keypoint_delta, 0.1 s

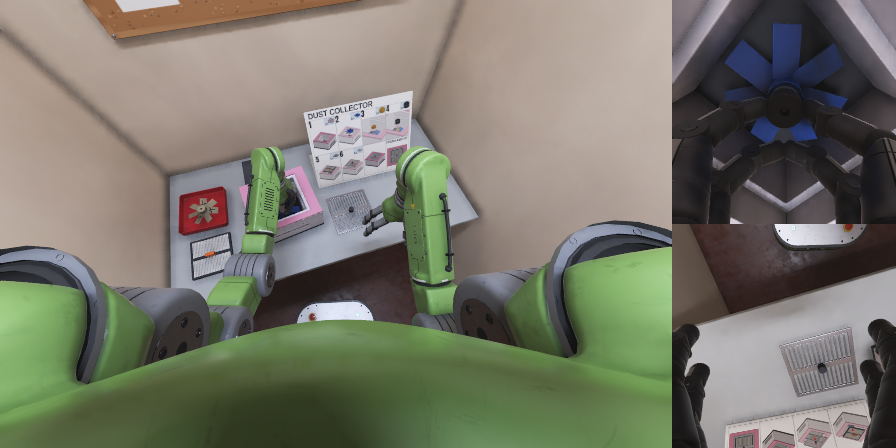R 160 591 262, 0 100 0, -100 0 -5, 126, tips 18 -74 147, 18 74 147, -18 74 147, -18 -74 147. L -190 749 415, 0 100 0, 40 0 92, 22, tips 18 19 146, 18 -19 146, -18 -5 141, -18 6 142. Base. Camera 1623, 0 91 41, 100 0 0

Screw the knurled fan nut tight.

R500500500500500500500500500 L494500494505499476495499521t500482493i500527488m500510494r500489495 B500500500
